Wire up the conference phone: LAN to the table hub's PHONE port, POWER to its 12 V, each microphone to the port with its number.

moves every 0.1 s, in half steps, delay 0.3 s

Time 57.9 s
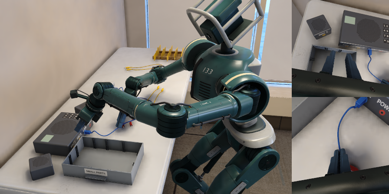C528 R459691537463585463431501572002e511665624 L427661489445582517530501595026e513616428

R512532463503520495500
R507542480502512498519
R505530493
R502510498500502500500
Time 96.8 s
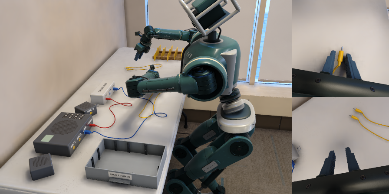C528 R480663693460587530559499581026e572633698 L511698650514569571598501480015e483642541

hold
R486502480500492500500 L500482498498498500500
R463508444500478502500 L497446496498496500500
R448510418500468502500 L483424483500490500500e482454481
R444510409500464502500 L464430460500482500500e476460458
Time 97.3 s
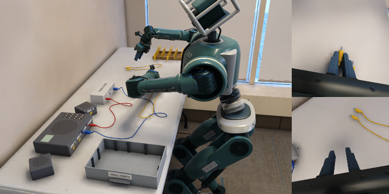C528 R480663693460587529558499581026e571634698 L511698650514570570598500480010e483641541

R445510411501464504500 L446454441500476500500e474476436
R442512409501464504500e439520481 L434480427500472500500e477492421
R445512411500464502500 L429496422500472500500e483502418
R444510409500464502500 L428500420500472500500e486502415
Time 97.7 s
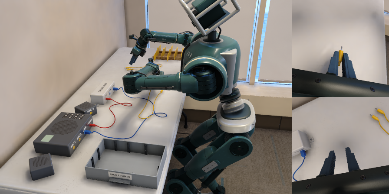C528 R468665675453586519537499593026e558639695 L506684644506570571600501491010e478634532

R445510411499464504500 L428500420500474500500e493504416
R447512410499464504500 L428502420500474500500e499506417
R447510410499464504500 L428500418500472500500e503502416
R447512410498466502500 L430500417500472500500e506496422
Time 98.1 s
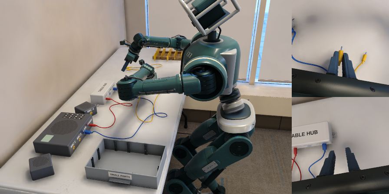C528 R457668658448585508513499599026e548642691 L492683629493570571600501510010e475634518

R447510410498466502500 L430500419500474500500
R449510410498464502500 L428500420500474500500
R449510410499464504500 L430500417500472500500
R449512410499464504500 L429500415498472500500e519492438
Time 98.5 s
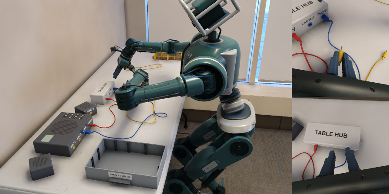C528 R445670638446584493486500599026e535646682 L476682611478569569595500530010e476634499

R451512409498464502500 L430500417498472500500e520488441
R449510410496464503500 L428500418500472500500e522492445
R449510410496466503500 L429500415500474500500e525494447
R451512409498466502500 L429500415500474500500e525494451
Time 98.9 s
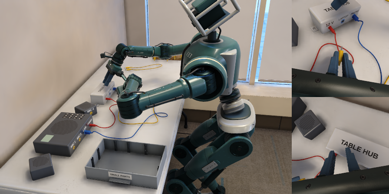C528 R432673616449583476457500590026e519647667 L458682590463570561586501551010e481633480

R453512411498464502500 L432510421500472500500e522502463
R454516415496464503500 L440534430500472500500e519516472
R464516438496472503500 L458538451500478502500e512516486
R484508470 L482520479e505510495
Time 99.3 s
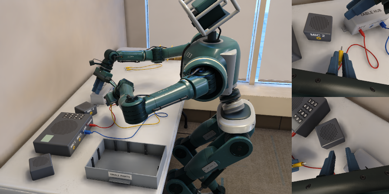C528 R421675596457582462434500575026e508645650 L442682572451570553573500568010e486632470

L497504496
hold
hold
hold
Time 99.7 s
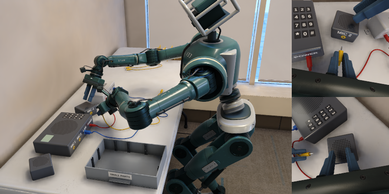C528 R415677584462580454423500564026e504643639 L435688564444569546564501576010e488635468

hold
L502498502
hold
L500498502
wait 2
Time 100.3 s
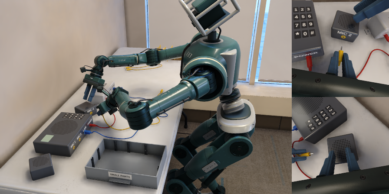C528 R415678585462580454423500564026e504644639 L435688564444569546565501576010e488635468

R495520505500502500500 L486512511
R490540510500504500500 L472524524
R495546507 L469530528500502498500
R505538503 L472526524
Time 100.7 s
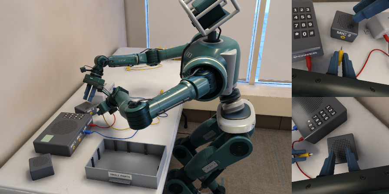C528 R415678585462580454423500564026e504644639 L435688564444569546564501576010e488635468

R509548502 L482514513500502500500
R513564502 L492508503
R513566502 L498504500500500500500
R513568502
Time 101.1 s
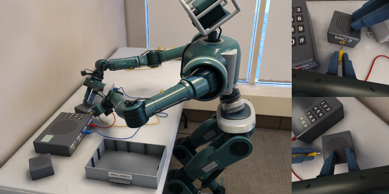C528 R414683586459578453424499565026e505647640 L429694570445569547566501575010e484638475

hold
hold
hold
L494504499
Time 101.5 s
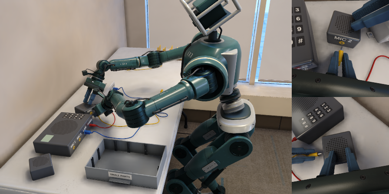C528 R414683586457576452424499566026e506648641 L429694570445569547566501575010e484638475

L492506499
L491506498
L494506499
hold
hold
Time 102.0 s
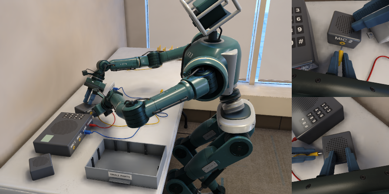C528 R414683586457576452424499566026e506648641 L429694570445569547566501575010e484638475

L491504506
L488504510500502500500
L484504515
L482504513
hold
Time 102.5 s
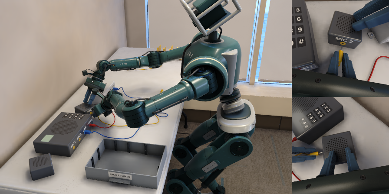C528 R414683586457576452424499566026e506648641 L428694570445569547566501576010e484638476

L493504505502500500500
hold
hold
L487502508
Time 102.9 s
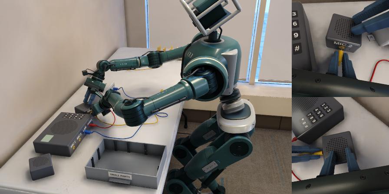C528 R414683586457576452425499566026e506648641 L426694572445569547566501575010e483639478

L482502512
L480502514
L480502514502500502500
L480502514503500504500
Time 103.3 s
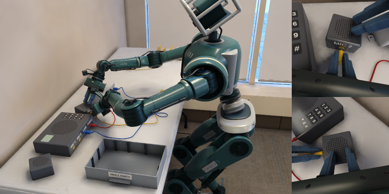C528 R414683586457576452425499566026e506648641 L425694573446569547566501575010e482638479

L487502508
L492504503500500502500e498492500
L498504498500500500500e500496498
Le503500493
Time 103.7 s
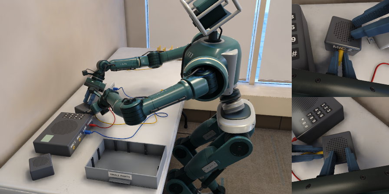C528 R414683586457576452425499566025e506648641 L424694574445569547566501575010e482639480

hold
L498504500
hold
L498504498500500500515
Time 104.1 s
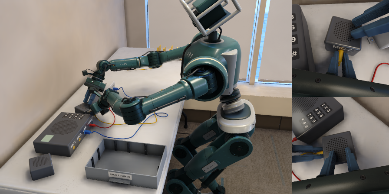C528 R414683586457576452425499566025e506648641 L424694574445569547566501575010e482638480

hold
L498504498
hold
R513564502 L498500500
R509542502 L501478496
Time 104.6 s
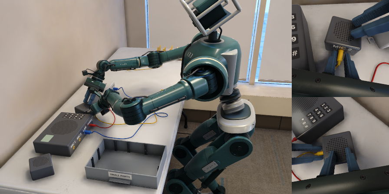C528 R414683586457576452425499566025e506648641 L424694573445569547566502575024e482638480

R507516503 L506450491
R505488503 L516424489500502498500
R503460504 L525406491500504498505e507446472
R505424505502500500500 L533400502500510498500e505438481
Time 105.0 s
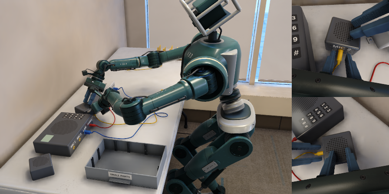C528 R414683586459578453425500566025e505647640 L425690573445569547566501575025e482635477

R517418515502504500500 L538404517498518498500
R542440539502508498500 L547412532495524497500
R566468559500512498500 L559426542495526497500
R578482569500516500500 L573450556497528496500
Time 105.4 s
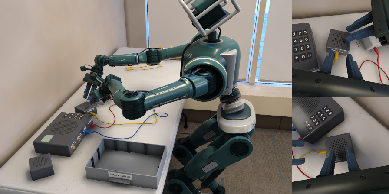C528 R415672587461580455425500566026e505641644 L431670572449570550570501571030e483623473

R580484569500516500500 L583476564497528496500
R580484569500514498500e559514579 L585492566495526497500e485484539
R578484569500514498500 L590502567495526497500e482484548
R580484569502514498500 L590504567495526497500
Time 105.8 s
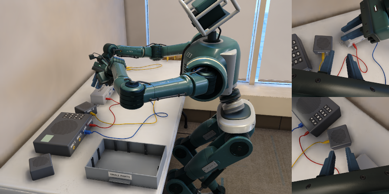C528 R430664600456580460432500573026e515643664 L445656582461572557583501556030e481617478

R580484569502514498500 L590504567496526499500
R580482569500514498500 L590502567496526499500
R580484569500514498500 L587502565496524499500
R580482569500514498500 L589502565496524499500
